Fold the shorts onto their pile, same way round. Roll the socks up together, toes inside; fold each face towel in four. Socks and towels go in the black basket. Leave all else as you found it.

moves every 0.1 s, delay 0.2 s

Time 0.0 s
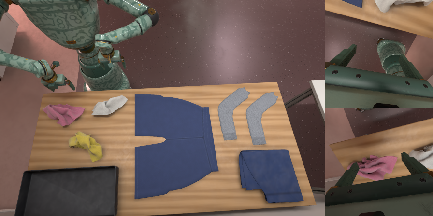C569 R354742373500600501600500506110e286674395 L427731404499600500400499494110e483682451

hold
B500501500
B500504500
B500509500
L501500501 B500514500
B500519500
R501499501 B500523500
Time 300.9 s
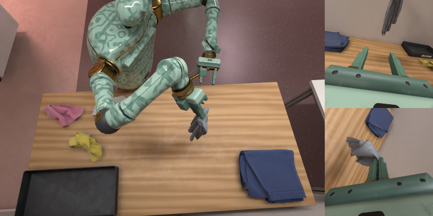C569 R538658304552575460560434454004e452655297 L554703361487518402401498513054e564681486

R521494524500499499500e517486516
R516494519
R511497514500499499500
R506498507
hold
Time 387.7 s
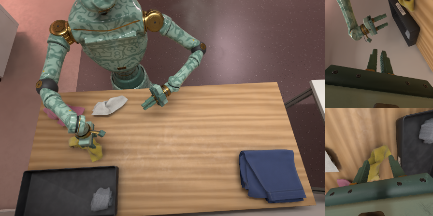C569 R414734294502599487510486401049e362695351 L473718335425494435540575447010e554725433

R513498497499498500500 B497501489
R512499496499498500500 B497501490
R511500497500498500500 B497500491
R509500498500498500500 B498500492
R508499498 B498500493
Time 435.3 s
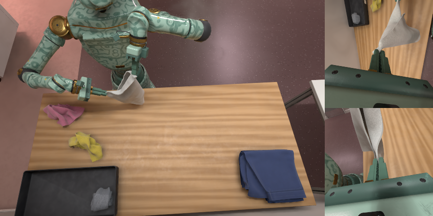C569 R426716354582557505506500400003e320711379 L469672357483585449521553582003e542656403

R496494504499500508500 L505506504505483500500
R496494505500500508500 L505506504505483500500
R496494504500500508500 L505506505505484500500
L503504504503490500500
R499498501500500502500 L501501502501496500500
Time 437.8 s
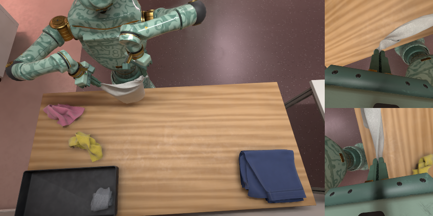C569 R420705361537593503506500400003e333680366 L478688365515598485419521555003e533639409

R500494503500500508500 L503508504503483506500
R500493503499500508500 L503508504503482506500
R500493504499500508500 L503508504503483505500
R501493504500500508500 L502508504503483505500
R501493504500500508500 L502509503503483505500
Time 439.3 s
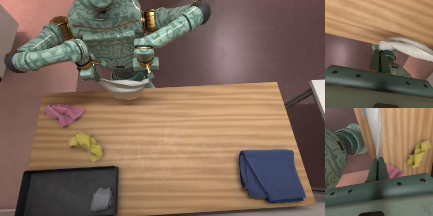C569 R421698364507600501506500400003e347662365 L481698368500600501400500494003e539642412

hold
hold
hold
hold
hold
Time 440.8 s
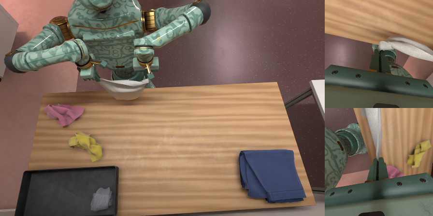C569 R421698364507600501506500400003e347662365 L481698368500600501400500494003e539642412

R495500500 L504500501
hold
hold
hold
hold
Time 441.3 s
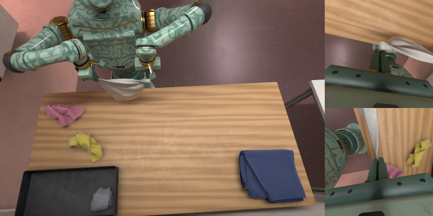C569 R419698364508600501506500400003e345662365 L483698368500600501400500494003e540643413

R499499501
hold
hold
hold
hold
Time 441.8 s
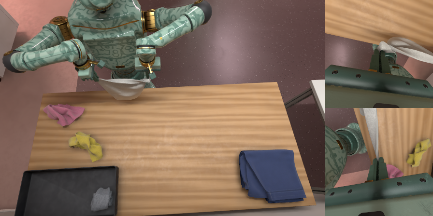C569 R419698364508600501506500400003e345662365 L483698368500600501400500494003e540642413

hold
hold
hold
hold
hold
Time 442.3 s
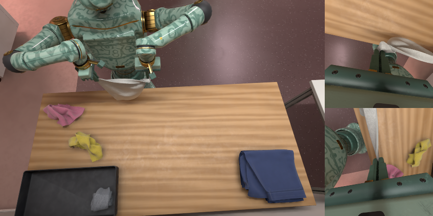C569 R419698364508600501506500400003e345662365 L483698368500600501400500494003e540642413

hold
L501499501499503498500
L502499501497507497500
R499499500 L502499500496511496500
L502500500496514495500
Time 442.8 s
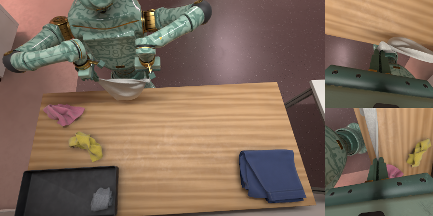C569 R419698364508600501506500400003e345662365 L483698368501600499400501498003e540642413

R499499500 L502500500495515494500
L502500501495515494500
L502499501495515495500
R499499500 L501499500495516495500
R498499500 L502499500496516494500
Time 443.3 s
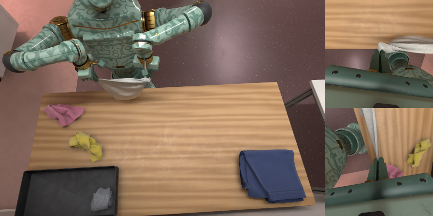C569 R419698364508600501506500400003e345662365 L484698368508599491403510520003e541643413

R498499500 L502499500496516494500
L501499500495516494500
R499499500500500501500 L501500501495516494500
L502500501495515494500
R499499500 L502499500495515494500
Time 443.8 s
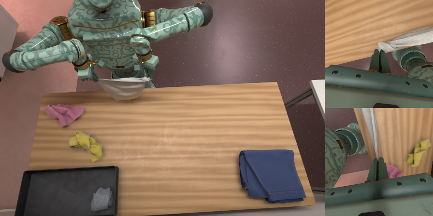C569 R418697364508600501506500400003e344662365 L484698368513597478416522549003e542645413

L501499500495516494500
R498499500 L501499500495516494500
L502499500496515494500
L501499500496516494500
R498499500 L501499500495516494500
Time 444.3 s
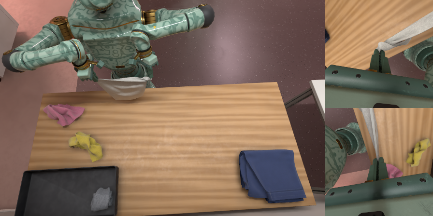C569 R418697364507600501506500400003e344662366 L485697368514593466435535568003e544647414

L501499500495516494500
L501499500495516494500
R499499501 L501499500495515494500
R499499500 L501499500495515494500
R498499500 L500499501496515495500
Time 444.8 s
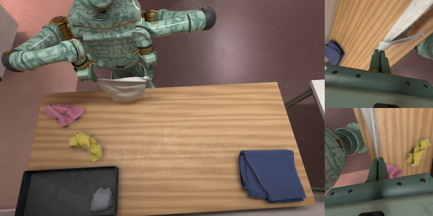C569 R418697364507600501506500400003e344662366 L485697367511588454461547580003e548652415

R498499500 L500500501496516495500
L500499500495515494500
L500499500496512495500
L500499501498509497500
L500500501499505498500
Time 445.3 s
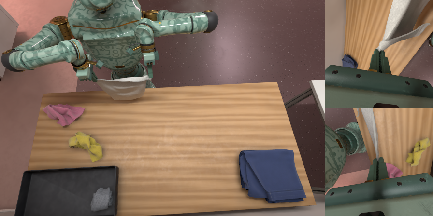C569 R418697363507600501506500400003e344662366 L485697367506583445486555582003e552657417

hold
hold
hold
hold
hold
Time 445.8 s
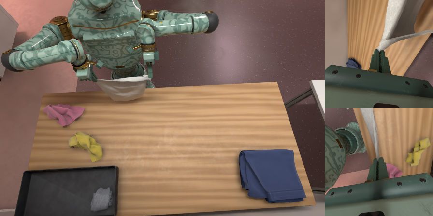C569 R417697363507600501506500400003e344662366 L485697367504582443495557582003e553659417

hold
hold
hold
hold
hold
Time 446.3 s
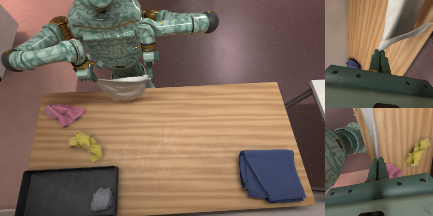C569 R418697363507600501506500400003e344662366 L485697367504582443495557582003e553659417

hold
hold
hold
hold
R500504498499500501500 L501504498
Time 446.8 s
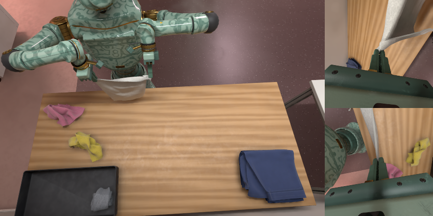C569 R418697363507600501506500400003e344662366 L485697367504582443495557582003e553659417

R502509494498500503500 L502509494501500500500
R504514490496500504500 L503515490502500500500
R504517488495500504500 L503518487502500500500
R504519487495500503500 L502518486502500500500
R503518485495500502500 L503518486
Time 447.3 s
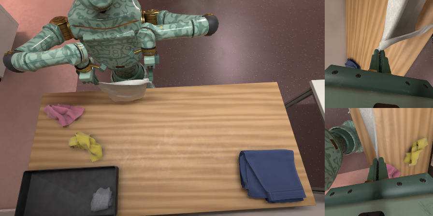C569 R419701360503600497506497400003e345662365 L485701364504583445495555583003e553661416

R503517484495500501500 L503518485501500500500
R504517485495500501500 L504518484
R504517484495500500500 L504517484
R503517484495500500500 L504517484
R503516483495500500500 L503517484501500500500
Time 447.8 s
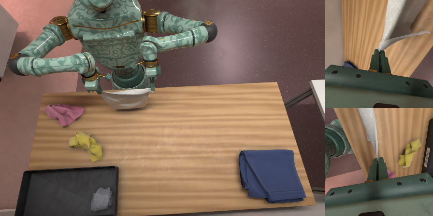C569 R421711352500599489506489401003e348665363 L487711356503584446495554584003e553668412

R503516483495499500500 L504517484
R503516483495499499500 L504517484
R502516484496500499500 L503516484
R502516484496500500500 L503517483
R502516484495500500500 L503517483
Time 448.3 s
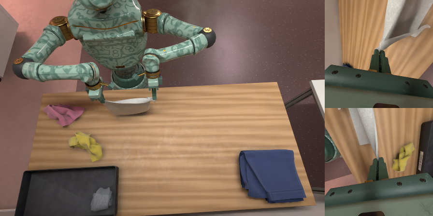C569 R423720343501598481507481402003e350670362 L489720347503585447495553585003e553674408

R503516484495500500500e502514497 L503517484
R503516483495500499500 L503517484
R502517484495500500500 L503517484
R502517484495500500500 L503517484
R502516484495500500500 L503517484500500499500
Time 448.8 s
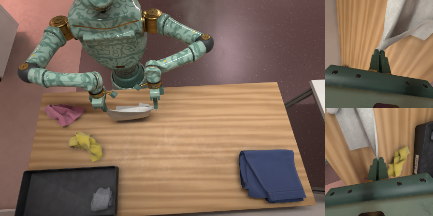C569 R424729334502596474506474404003e351676360 L490729338503585447495553585003e551680405

R501516484495500499500 L502517484
R500517484495500499500 L502517484
R500517484495500500500 L502518484
R501518484496500500500 L502519485
R501518485496500500500 L501518485
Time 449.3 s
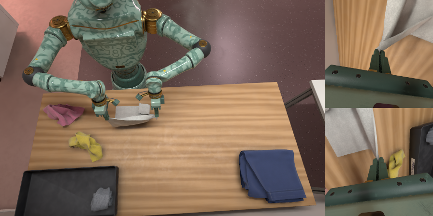C569 R425738325503594466506466406003e352682359 L491738329503585447495553585003e549685401

R500517485495501500500 L501518485
R500516486495501500500 L502518486
R500514489 L502514489
R500509492498500500500 L501509493
R500504496498500500500 L500504497
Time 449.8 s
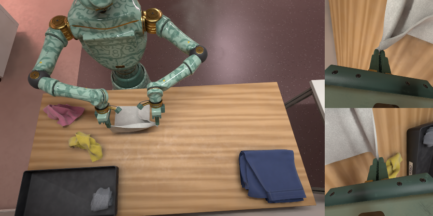C569 R426748317502592460506460409003e355688359 L492748321503585447495553585003e545691397

L500502499
L501500500
hold
R499498501 L500498501
R499494504501500500500 L500494504501503498500
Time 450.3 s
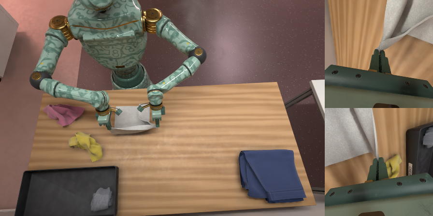C569 R426750316502591458506458409003e355690359 L492750320503585447495553585003e544693396

R499489508502500500500 L499489508502507496500
R499484512503500500500 L499484513503510495500
R499481515504500500500 L498480516504513494500
R499479516504500501500 L498479517505515493500
R499479516504500501500 L498479516505515492500
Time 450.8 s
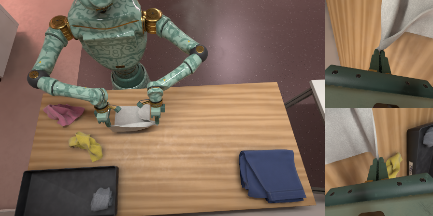C569 R426745319503592462506462408003e354687359 L491745323502586449507550586003e546690397

R500478516504500500500 L499478515505515492500
R499479516505500500500 L499479515505514493500
R499479516505500501500 L498479515505514493500
R500479515505500501500 L498479515505515493500
R500480514505500501500 L499479515505515493500
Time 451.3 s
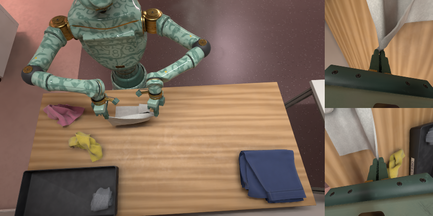C569 R425735327503595468506468405003e353680359 L491735331501590456534541585003e548683400

R499480514504500500500 L499479515505515493500
R499481514504500500500 L498480514504515493500
R498480514504500501500 L498480513504515494500
R499480514504501501500 L499480513504515495500
R499481514504500500500 L499480514504516496500
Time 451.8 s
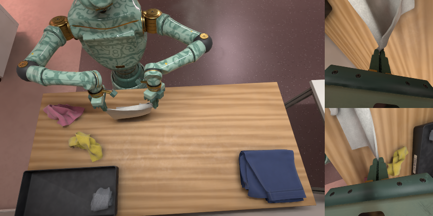C569 R425723335502597476506476403003e352673361 L490723339502593463563528573003e548676402

R499481513504500500500 L499481514504516496500
R498481513504500501500 L498481513505516495500
R499481513503500501500e501492502 L499481512505516495500e498486503
R499481513503500501500 L499481512504515496500
R499481512504500500500 L499481513504515496500
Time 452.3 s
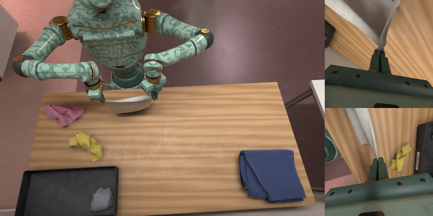C569 R424713342501598483506483402003e352666362 L489713346500595470583517553003e549671404

R499481512504500500500 L499481512504516495500
R498482512504500501500 L499481512504516495500
R498482512503500501500 L499481512504516495500
R499482512503501501500 L500482512504516496500
R499482512504501501500 L500483511504515496500
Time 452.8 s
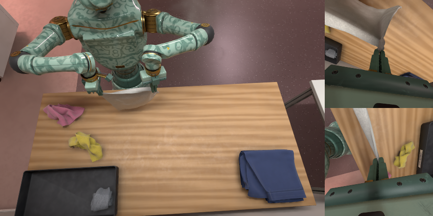C569 R424704348501599488507488401003e352661364 L489704352499597476595508531003e548665405

R499486509 L500486509503512496500
R499490506502500500500 L500490506502509497500
L500495503502505498500
hold
hold
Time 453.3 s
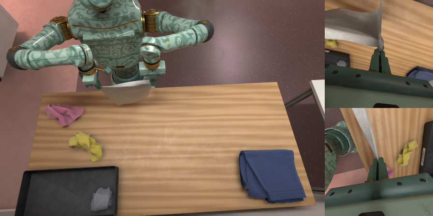C569 R424695353501600493506493400003e353657365 L488695357500598482600501507003e547661406

hold
hold
hold
hold
hold
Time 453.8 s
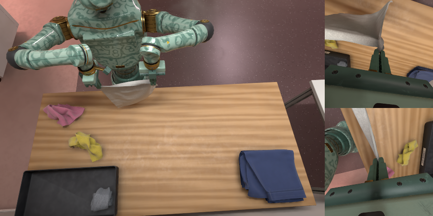C569 R424695353501600493506493400003e353657365 L488695357500599483600501506003e546661406

hold
hold
hold
hold
hold
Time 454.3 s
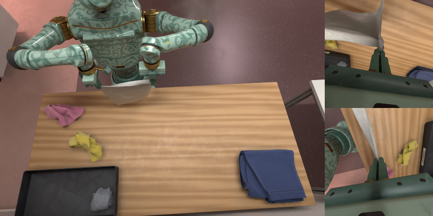C569 R424695353501600493506493400003e353657365 L488695357500599483600501506003e546661406

hold
hold
hold
hold
hold
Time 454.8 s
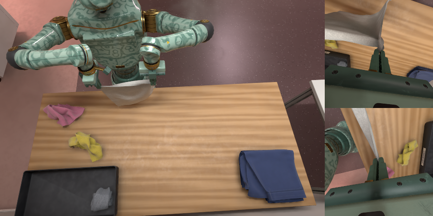C569 R424695353501600493506493400003e353657365 L488695357500599483600501506003e546661406

hold
hold
hold
hold
hold
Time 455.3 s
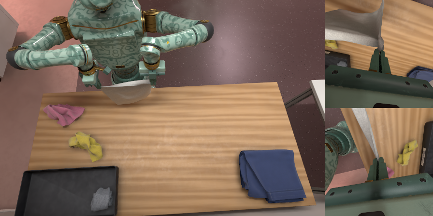C569 R424695353501600493506493400003e353657365 L488695357500599483600501506003e546661406

hold
hold
hold
hold
hold
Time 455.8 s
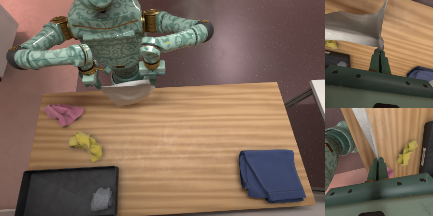C569 R424695353501600493506493400003e353657365 L488695357500599483600501506003e546661406

hold
hold
hold
hold
hold
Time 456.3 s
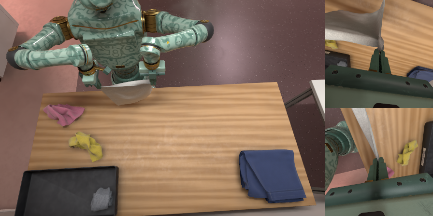C569 R424695353501600493506493400003e353657365 L488695357500599483600501506003e546661406

hold
hold
hold
hold
hold
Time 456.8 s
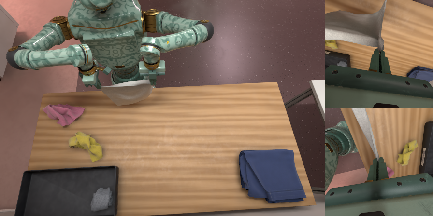C569 R424695353501600493506493400003e353657365 L488695357500599483600501506003e546661406

hold
hold
hold
hold
hold
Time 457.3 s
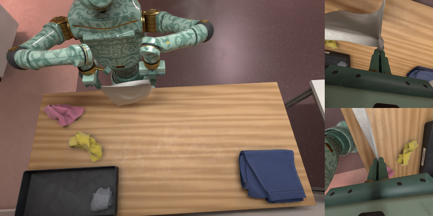C569 R424695353501600493506493400003e353657365 L488695357500599483600501506003e546661406

hold
hold
hold
hold
hold
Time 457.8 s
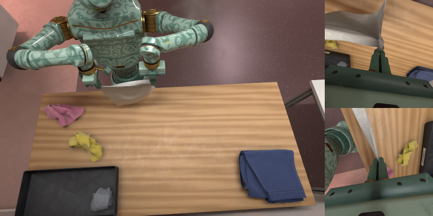C569 R424695353501600493506493400003e353657365 L488695357500599483600501506003e546661406

hold
hold
R499506500501500501500 L502506500498500499500
R499513499 L502512499496500499500
R500519498502500501500 L502517497494500499500
R500523496 L502520496493500499500
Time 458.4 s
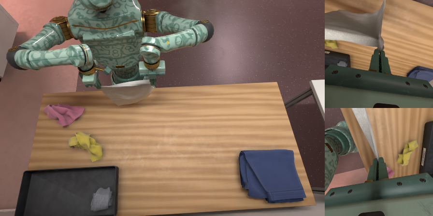C569 R424695353501600493506493400003e353657365 L488695357500599483600501506003e547661406

R500524493502500500500 L503522494493500498500
R500522491502500500500 L503521492493499498500
R500520488 L503520489494499499500
R501520485501500501500 L503519486494500499500
R501519482501500501500 L503519483493500499500
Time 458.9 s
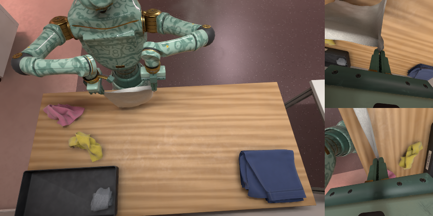C569 R425707350501600497507497400003e353664363 L489706354502596471600500506003e550669406

R500518480501501501500 L504518481493500499500
R500518480501500500500 L504518480494500499500
R501518480501500500500 L504518479494500499500
R501519480 L503519480494500499500
R500519481 L503519482495500499500
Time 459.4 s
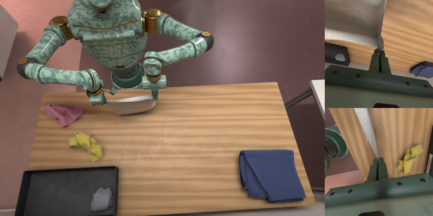C569 R426717341501600500506500400003e356669361 L490716345502592461600501506003e550677404

R500519482499500501500 L504518483495499499500
R500519482 L504518483495499499500
R501519482498500501500 L503519483496500499500
R500519481 L503520482496500499500
R500519482498500500500 L504519482496500498500
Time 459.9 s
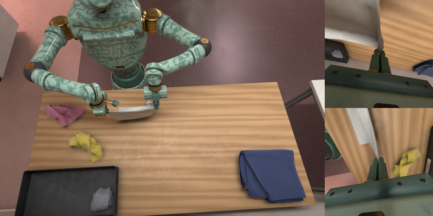C569 R427727331501600500507500400003e360675359 L491726335502589454600501507003e549685402

R500519482 L504519482496500498500
R500519482498500500500 L503519483496500499500
R500520483497500501500e506515499 L504519483
R500520483496501501500 L504519484497499499500
R500520482495500501500 L504519484497499499500
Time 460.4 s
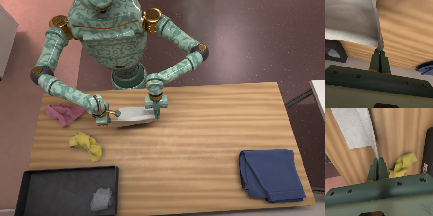C569 R428737322501600498507497400003e364680358 L492736325503586448600500506003e547692399

R500519482494500500500 L504520484
R499519484494500500500 L504519484498500499500
R499515487495500500500 L503515487
R499511491 L503511492498500499500
R498506495498500501500 L502505496
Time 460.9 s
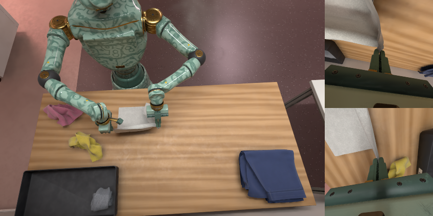C569 R429747313501599490506489401003e367687358 L493746317503584446600501506003e544698397

L502502499
hold
hold
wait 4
R498492503 L502493504501499500500
R498484508500501501500 L501484509502498500500
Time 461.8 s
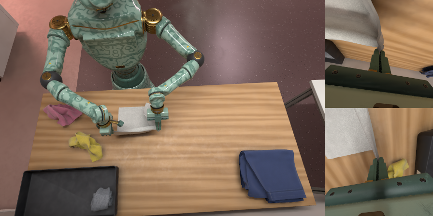C569 R430750311502599487507487401003e368689358 L493749314503583444600501506003e543700396

R497476512 L501476513503497500500
R497471515501500501500 L500472515503497501500
R497469516 L500470516504497501500e505479503
R498470516502500501500 L500471516504497501500e504478502
R498470515 L500472515504497502500
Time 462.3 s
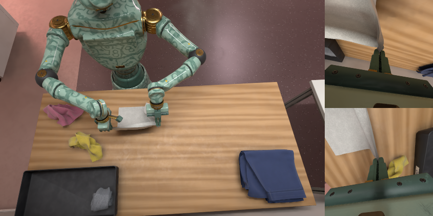C569 R429740315501599487506487401003e365683358 L493740319503585447600502509003e545695397

R497472514 L500473515505496503500
R497472514501500501500 L499473515505493506500
R497473515 L498474515505491509500
R497474515501500500500 L498473515505489511500
R497475515501501500500 L497473514505489511500
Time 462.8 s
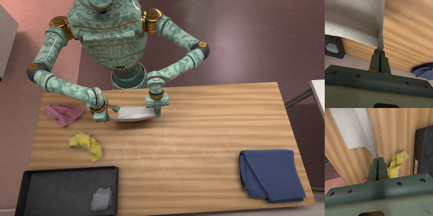C569 R429725323501599490507490401003e362674359 L492725327501589454598507516003e547685399

R497475514 L496473514505489511500
R497475514501500501500 L496473514505489512500
R497477514 L497474514505489512500
R497478513501500500500 L496476513506489512500
R496478513 L495479512506489512500
